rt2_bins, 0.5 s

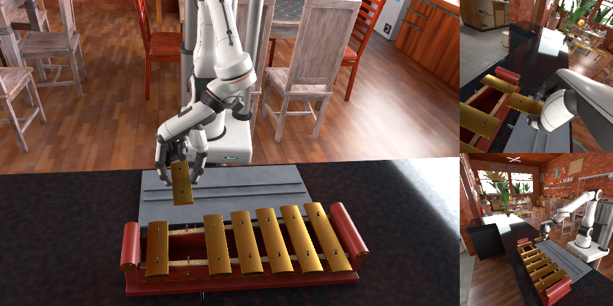R 551 -47 141, 30 4 -95, 13 -99 0, 22, tips 20 36 176, 23 97 178, 9 63 90, -14 60 80, -31 59 72. Base. Camera 1158 18 711, -78 7 -62, 2 100 8

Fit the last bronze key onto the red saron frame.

0 212 144 131 128 128 128 241 129 128 128 128 128 128 128 128 128 128 128 128 128 128 128 128 128 128
